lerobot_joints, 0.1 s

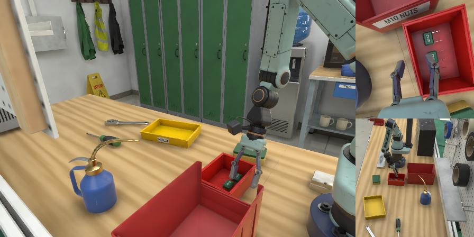R joints 11 38 -15 141 -32 9 -108, 230 7 54, 2 41 -91, 100 -5 0, 44. Camera 70 444 402, 59 -71 -38, -78 -62 -5
{"j1.pos": 11.5, "j2.pos": 38.3, "j3.pos": -14.9, "j4.pos": 141.2, "j5.pos": -32.1, "j6.pos": 9.3, "j7.pos": -108.0, "grip.pos": 47}

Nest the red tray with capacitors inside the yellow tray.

{"j1.pos": 11.5, "j2.pos": 38.3, "j3.pos": -15.0, "j4.pos": 141.2, "j5.pos": -32.1, "j6.pos": 9.4, "j7.pos": -107.9, "grip.pos": 4}
